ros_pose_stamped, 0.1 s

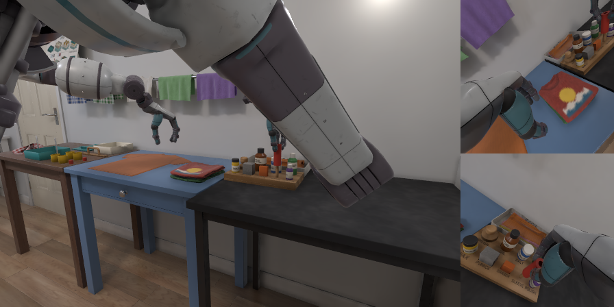R 801 -24 940, 0 -2 -100, 99 10 0, 19, tips 21 37 153, 29 75 154, 6 77 154. L 633 433 956, 0 0 -100, -99 15 0, 60, tips 22 -18 153, 30 -98 154, 6 -98 154. Base. Camera -110 -418 1120, 81 55 -21, 56 -83 -1
right_pose: {position: {x: 0.8005, y: -0.0238, z: 0.9403}, orientation: {x: 0.669, y: 0.743, z: -0.007, w: 0.009}}
right_gripper: {position: 0.0192}
right_thumb: {thumb_x: 0.0212, thumb_y: 0.0365, thumb_z: 0.1530}
right_index: {index_x: 0.0295, index_y: 0.0755, index_z: 0.1543}
right_middle: {middle_x: 0.0057, middle_y: 0.0767, middle_z: 0.1541}
left_pose: {position: {x: 0.6330, y: 0.4326, z: 0.9560}, orientation: {x: 0.651, y: -0.759, z: 0.000, w: 0.002}}
left_gripper: {position: 0.0600}
left_thumb: {thumb_x: 0.0216, thumb_y: -0.0178, thumb_z: 0.1532}
left_index: {index_x: 0.0295, index_y: -0.0980, index_z: 0.1542}
left_middle: {middle_x: 0.0056, middle_y: -0.0985, middle_z: 0.1544}
base: {forward: 0.0000, left: 0.0000, turn_left: 0.000}

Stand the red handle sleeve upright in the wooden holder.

right_pose: {position: {x: 0.8006, y: -0.0238, z: 0.9382}, orientation: {x: 0.669, y: 0.743, z: -0.007, w: 0.010}}
right_gripper: {position: 0.0043}
right_thumb: {thumb_x: 0.0233, thumb_y: 0.0535, thumb_z: 0.1482}
right_index: {index_x: 0.0291, index_y: 0.0647, index_z: 0.1506}
right_middle: {middle_x: 0.0061, middle_y: 0.0701, middle_z: 0.1515}
left_gripper: {position: 0.0605}
left_thumb: {thumb_x: 0.0216, thumb_y: -0.0176, thumb_z: 0.1532}
left_index: {index_x: 0.0295, index_y: -0.0987, index_z: 0.1541}
left_middle: {middle_x: 0.0056, middle_y: -0.0982, middle_z: 0.1544}
